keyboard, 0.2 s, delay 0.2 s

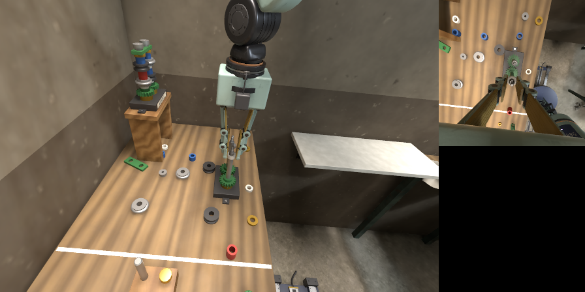R 70 381 466, 0 100 0, 100 0 -5, 25. Base. Camera 566, 5 62 78, 100 -8 0

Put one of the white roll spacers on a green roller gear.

> f33 x11
